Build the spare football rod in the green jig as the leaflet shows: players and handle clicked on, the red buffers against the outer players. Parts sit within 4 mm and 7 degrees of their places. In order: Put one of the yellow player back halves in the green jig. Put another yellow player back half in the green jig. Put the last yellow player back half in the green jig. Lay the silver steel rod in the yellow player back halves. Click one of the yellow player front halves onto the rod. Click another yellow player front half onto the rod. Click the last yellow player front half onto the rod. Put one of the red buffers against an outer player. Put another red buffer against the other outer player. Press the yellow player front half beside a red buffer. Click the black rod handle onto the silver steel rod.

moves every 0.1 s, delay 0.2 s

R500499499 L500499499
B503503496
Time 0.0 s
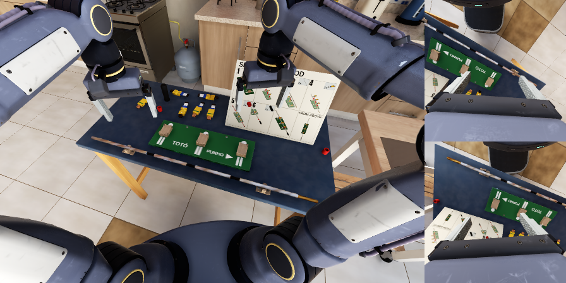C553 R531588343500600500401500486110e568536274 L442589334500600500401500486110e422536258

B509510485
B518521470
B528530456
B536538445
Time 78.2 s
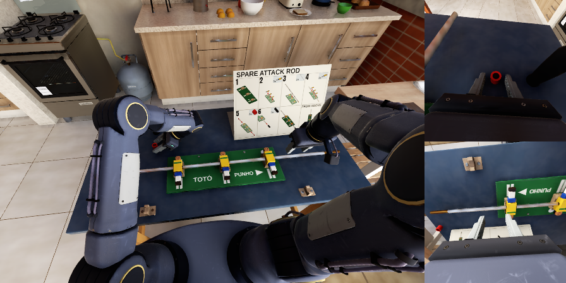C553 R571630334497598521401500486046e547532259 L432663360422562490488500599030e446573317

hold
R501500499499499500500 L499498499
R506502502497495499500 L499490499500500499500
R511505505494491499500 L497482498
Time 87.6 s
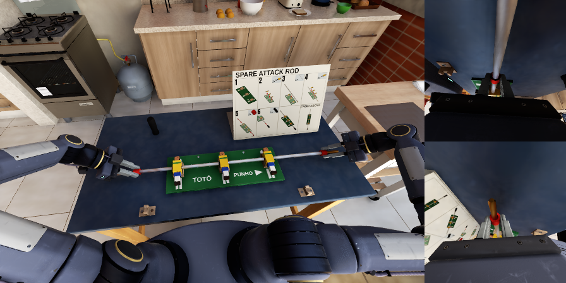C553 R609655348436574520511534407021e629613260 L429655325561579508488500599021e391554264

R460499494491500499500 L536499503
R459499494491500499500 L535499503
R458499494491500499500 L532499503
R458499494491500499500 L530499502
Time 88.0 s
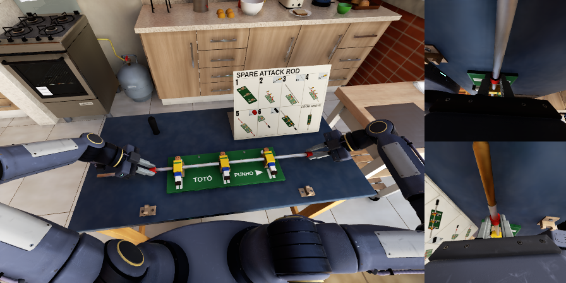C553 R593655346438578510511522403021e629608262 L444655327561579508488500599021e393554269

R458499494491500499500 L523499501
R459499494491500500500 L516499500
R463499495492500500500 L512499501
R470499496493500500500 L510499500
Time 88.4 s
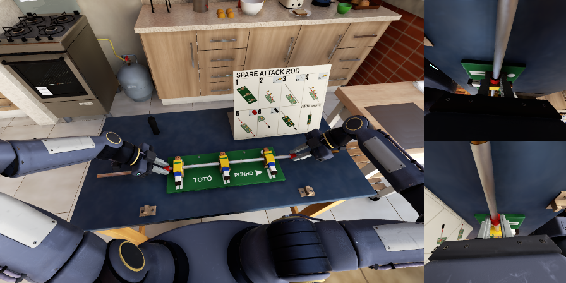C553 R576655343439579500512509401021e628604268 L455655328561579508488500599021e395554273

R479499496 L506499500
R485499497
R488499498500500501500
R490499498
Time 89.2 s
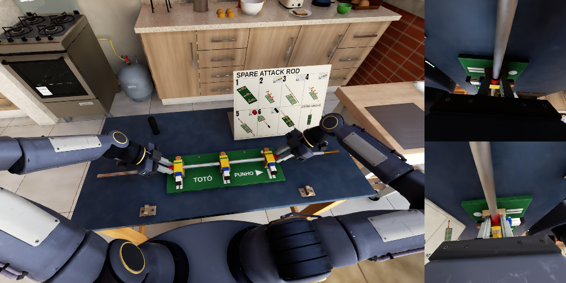C553 R562655342439579493512500401021e627602273 L458655328560579508487500599021e396554274

R498499499500500500537 L503500499500500499525
hold
hold
hold
R499500499500500501500
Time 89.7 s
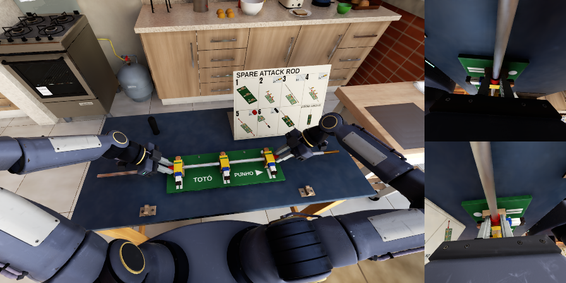C553 R562655342440580493512500401022e627601274 L458655328560579508487500599021e396554274

hold
hold
hold
R503495499 L498495498
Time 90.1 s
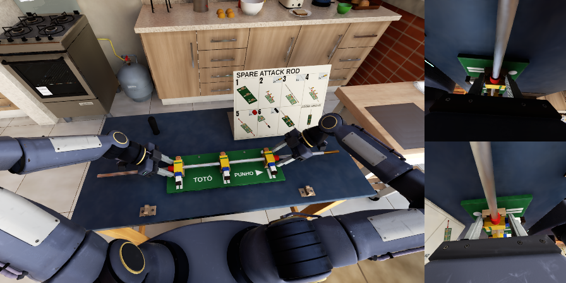C553 R561655341439579493512500401058e627602274 L458655329561579508487500599046e396554274

R508488499 L492488498
R506479495501505497500 L480481496500494501500
R496472488501513492500 L467477493499484504500
R481468478500521487500e486445470 L455476489497472508500
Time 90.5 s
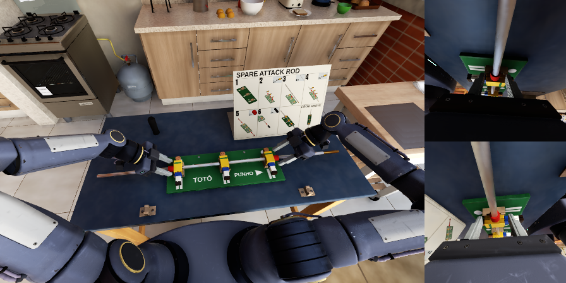C553 R563651341440580495509500400058e627599271 L454651328560579510484500599046e397551269

R468468470498527483500e472428469 L447479487495462510500
R460470465496531481500e455416472 L441481485493455511500
R455471462493533480500e442417479 L438482483491452511500
R454476468490533482500e439431497 L441482483490454509500
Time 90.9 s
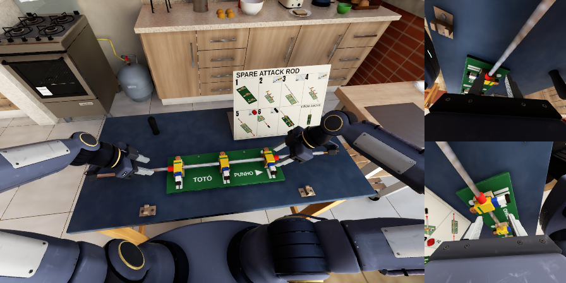C553 R552638330462592511473501404058e615569258 L433642323538588530438501578046e411539247

R454482479488534483500e430439515 L445483482489456506500
R455486489487533484500 L451484484489461505500
R461492501488528488500 L462488487491470503500
R466497511489524492500e404467518 L472491490493477502500
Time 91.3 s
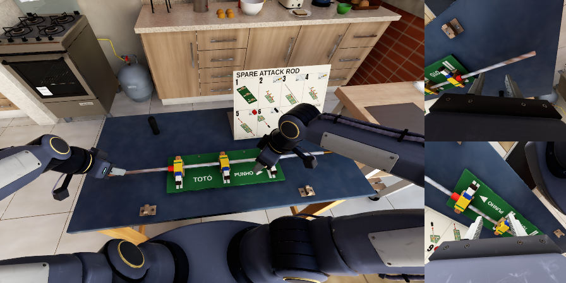C553 R534630320493599507431500428058e585542261 L411635316509595531403501526046e423535235

R470501516490521494500e417483523 L478492491494482501500
R466504521488523494500e424496537 L480492492495484501500
R457507529484528494500e425509554 L483493493496485500500
R451511536481531495500e426522564 L488496495497489500500
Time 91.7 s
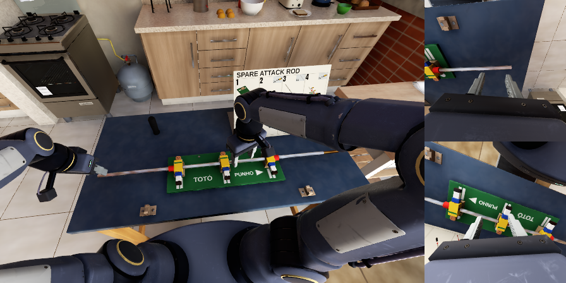C553 R519630326505599491410501456058e548533271 L400631312499597524400500496046e425535234

R447512539480533497500 L494498497
R447511538480532499500
R445510540479533502500
R444509540480533505500
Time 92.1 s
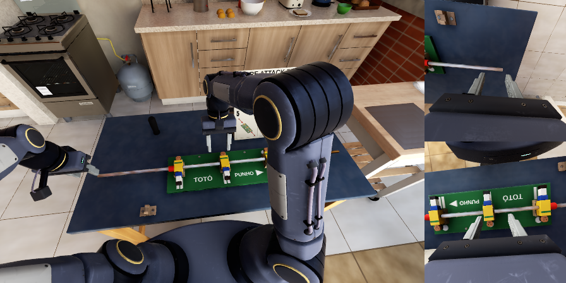C553 R498635341500592461400501501058e520546298 L397630310497598521401500486046e425535234

R443509541481534507500
R443508541482533509500
R442507543482534511500
R442507545484534514500
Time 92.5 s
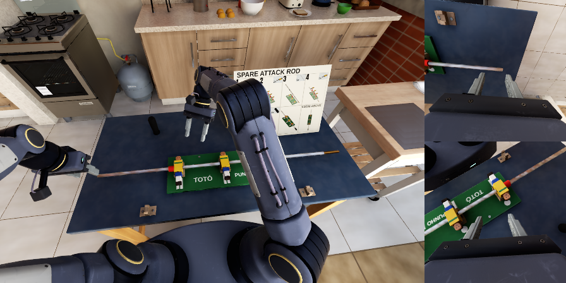C553 R474640358471577443411501546058e513569321 L397630310497598521401500487046e425535234

R443506546486534515500
R449504542489531515500
R456503537492527514500
R465501530495521512500
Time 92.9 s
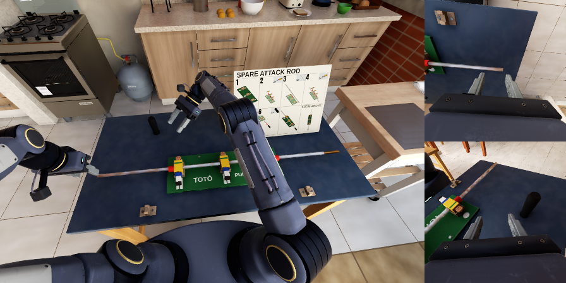C553 R450644376433555451442501581058e516591333 L397630310497598521401500487046e425535234

R476500521497515509500
R486499513499509505500
R494498506501504502500
hold
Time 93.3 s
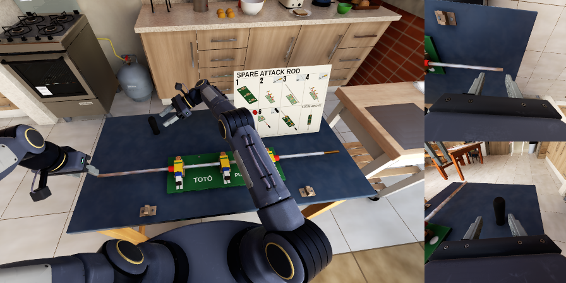C553 R439645386417543464461501592058e516600336 L397630310497598521401500487046e425535234

hold
hold
R501498499
hold
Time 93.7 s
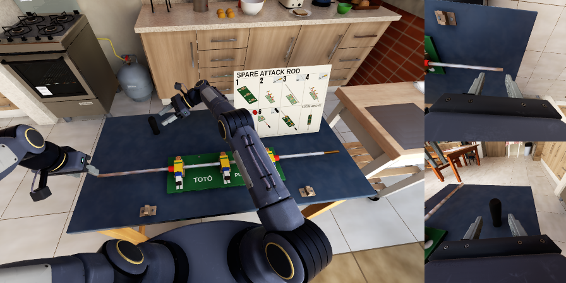C553 R439645386416542466462500593058e516600336 L397630310497598521401500487046e425535234

R502498499 L502499500
hold
L502499499
hold
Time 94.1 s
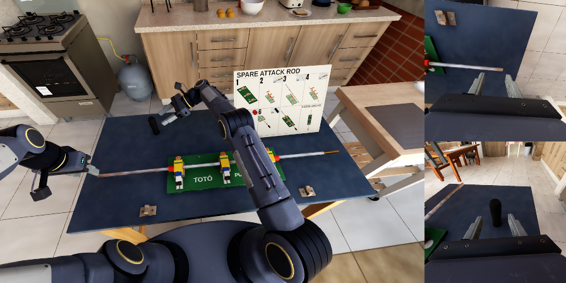C553 R439645386416543466462500593058e516599336 L398630310497598521401500487046e425535234

hold
R493503497
R485507494
R479511491
R478511491500501501500
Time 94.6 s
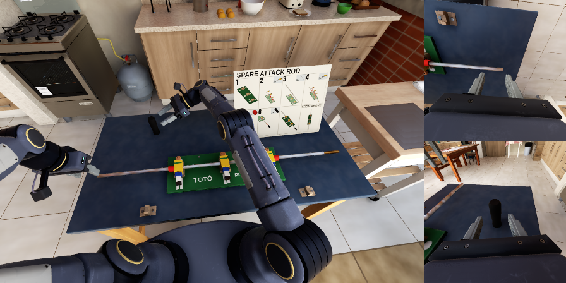C553 R436646385416543466462500592058e514601335 L398630310497598521401500487046e425535234

R479510491
R484507492
R492504495
hold
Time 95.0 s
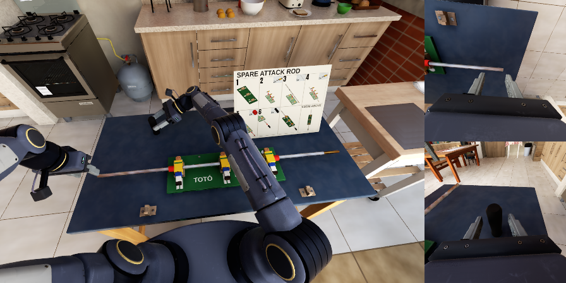C553 R427651382416542466463500593058e510604334 L398630310497598521401500487046e425535234

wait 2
R501499499500500500460
R501499499500500500460
R501499499500500500460
R501499499500500500460
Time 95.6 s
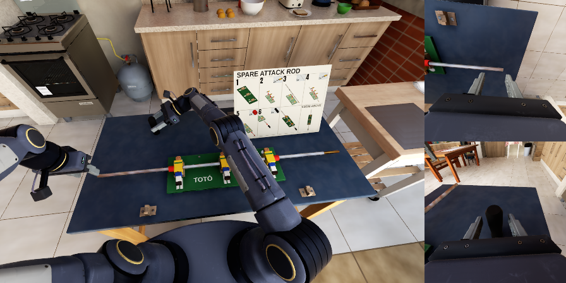C553 R426651382416542466463500593058e509605334 L398630310497598521401500487046e425535234

R501499499500500500462
hold
R502494499
R503485498500499500500
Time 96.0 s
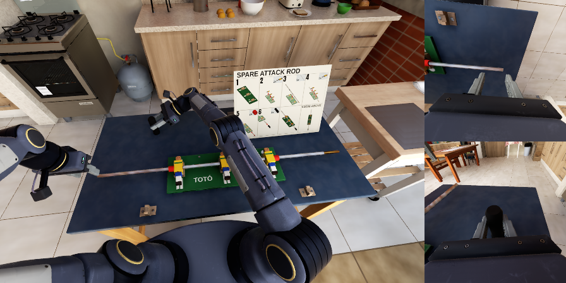C553 R426651382416542466463500593031e509605334 L398630310497598521401500487046e425535234

R512478494501495498500
R527478487503488494500
R546484479505479491500e505486499
R561493473506472488500
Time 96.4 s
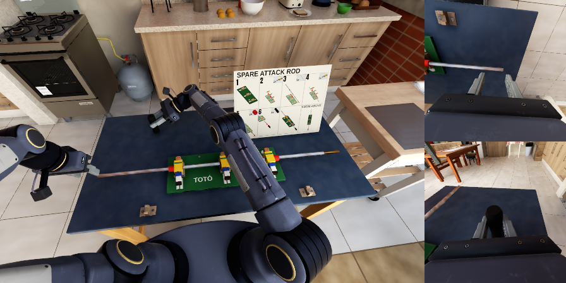C553 R430645380418544463458500591031e511599333 L398630310497598521401500487046e425535234

R571498469508468487500
R574500469510468487500
R575500470511467488500
R576500472512466489500
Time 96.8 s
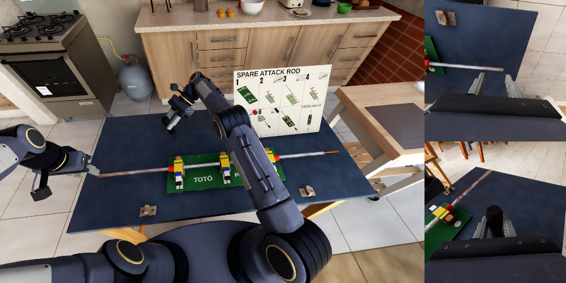C553 R454643370446561442427501569031e513589331 L398630310497598521401500487046e425535234

R577500476513466490500
R577499479514467491500e497458472
R577500483515467493500e499459470
R577500488516467494500
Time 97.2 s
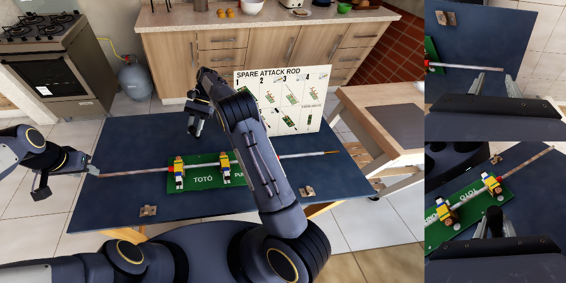C553 R485643360484577438404504529031e513571322 L398630310497598521401500487046e425535234

R577500492516467496500
R576500494516468498500
R575501495517468500500
R575500496517468502500
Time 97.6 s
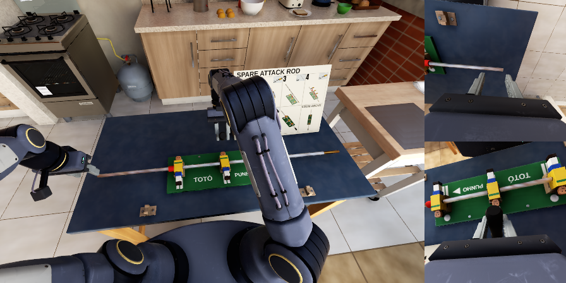C553 R516643356513589457401508486031e519554310 L398630310498598521401500487046e425535234

R574500497516468503500e543469467
R572500497515468505500e549474467
R569500496515469506500
R570499496514470508500
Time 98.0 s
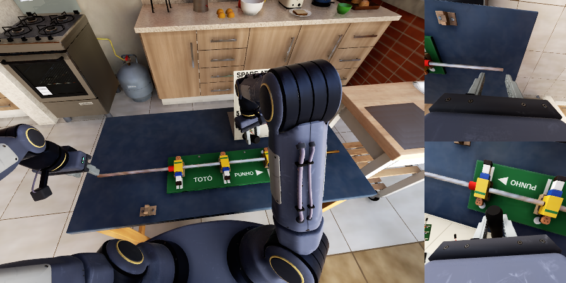C553 R546644355522597487417512446031e537541296 L398630310498598521401500487046e425535234

R566499495513471509500
R560499495511473510500
R554499495509475510500
R552499494507476510500
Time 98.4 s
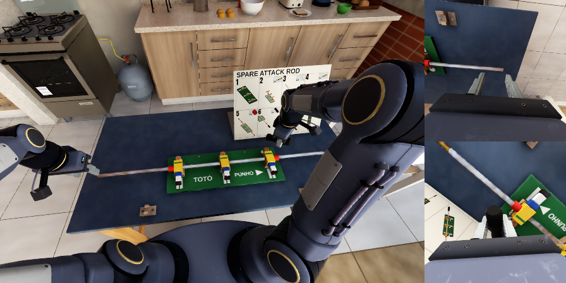C553 R574644353509599513445516418031e562537284 L398630310498598521401500487046e424535234

R551499493506477510500
R552498493506476511500
R557498492505474513500
R559498491505473514500
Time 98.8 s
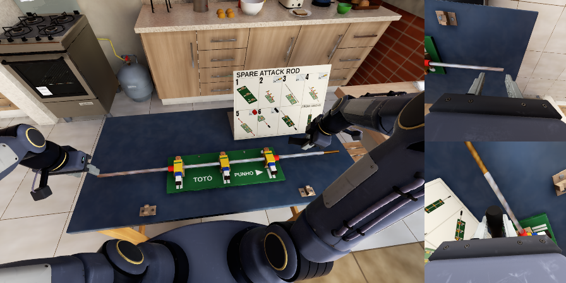C553 R595644351488597522472518406031e574541284 L398630310497598521401500487046e424535235

R552499491503476512500
R542499491502480510500 L500499499
R528499493501486507500
R517499495500492504500
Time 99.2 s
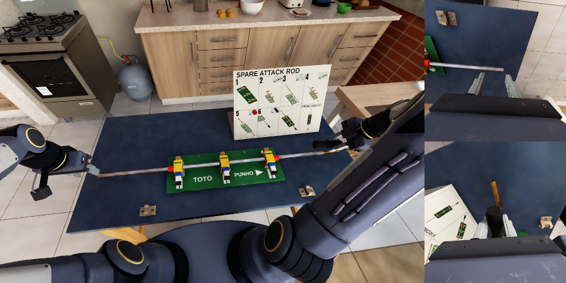C553 R618643348463591518503520402031e588554296 L398630310497598521401500487046e424535234

R507499497e504508507
hold
R499499499500500500500
hold
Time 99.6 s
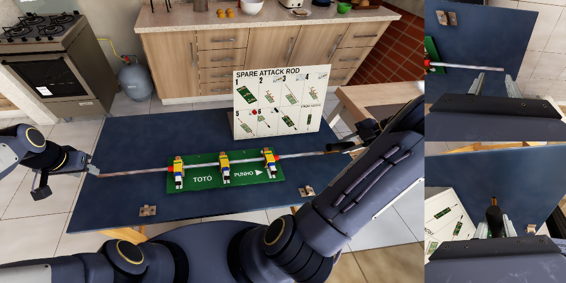C553 R624643347456589514512521403031e591558299 L398630310497598521401500487046e424535234

hold
hold
hold
R498499499
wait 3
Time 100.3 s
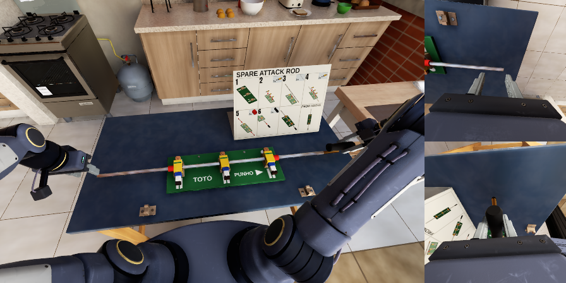C553 R624643347456589514512521403031e591558299 L398630310497598521401500487046e424535234

R507501500
R517503502
R530506504
R539509506500499500500
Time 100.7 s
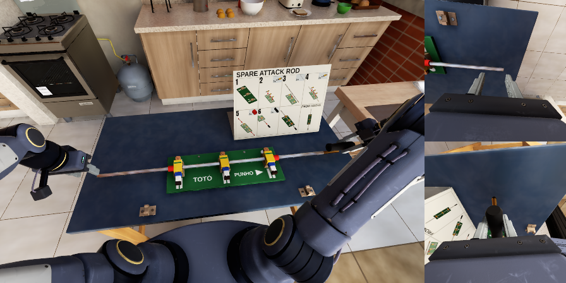C553 R626644347456589513512521403031e593561300 L398630310497598521401500487046e424535234

R545512507
R544515508
R532519507
R518523506
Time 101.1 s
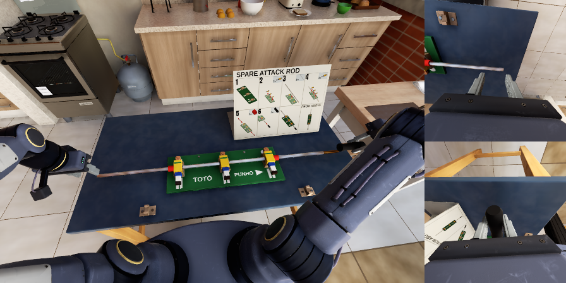C553 R643648351456589512513520403031e605579305 L398630310497598521401500487046e424535234

R504519505
R497513502
R492505500
R490500498 L499500499
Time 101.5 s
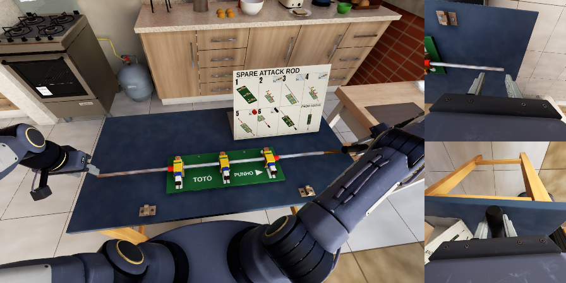C553 R649657353455589513513521403031e609589307 L397630310497598521401500487046e424535234

R489498498
R488498498
R488499498
R489499498
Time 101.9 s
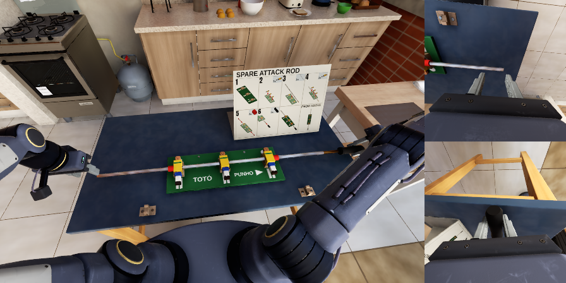C553 R645658353456589513513521403031e606583307 L398630310497598521401500487046e424535234

R493499498
hold
R499499499
hold
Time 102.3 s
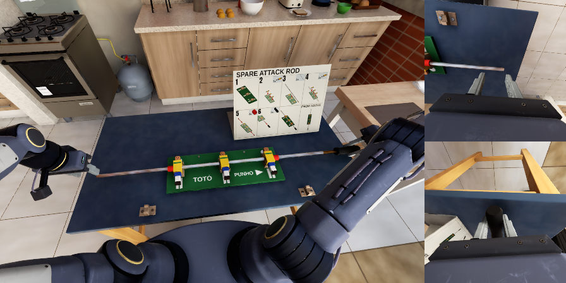C553 R642658353456589513513521403031e604580307 L398630310497598521401500487046e424535234

R498499499
R493499498e493493503
R486499497
R481499497
R479499496
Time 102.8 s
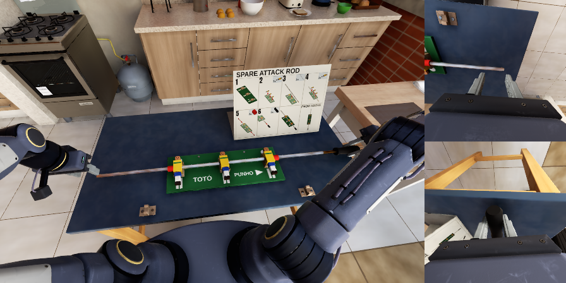C553 R640658352456589513513521403031e602578307 L398630311497598521401500487046e424535234

R479499496
R480499496
R483499497
R487499497
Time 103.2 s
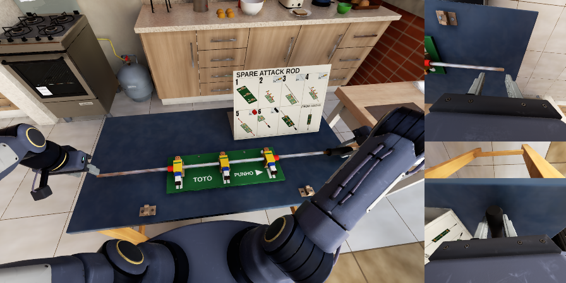C553 R632658351456589513513521403031e598570306 L398630311497598521401500487046e424535234

R489500498
R490500498
R490499498
R487500498
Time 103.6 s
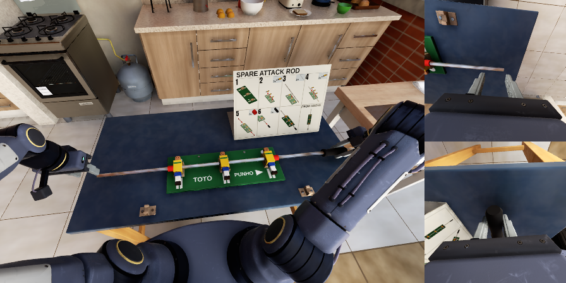C553 R627658350456589513513521403031e595567305 L398630311497598521401500487046e424535234

R487500498
R489500498
R493500499
R498500500
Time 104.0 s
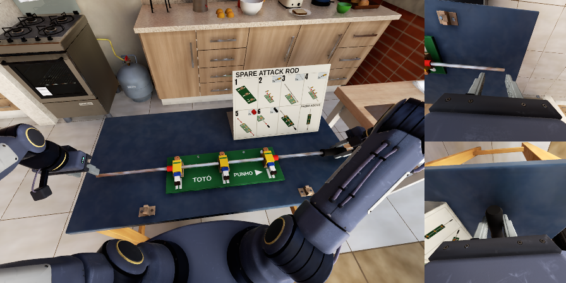C553 R626658350458590514512521403031e594565304 L397630310497598521401500487046e423535234

R501500500
R504500500
R505500500
R506500500
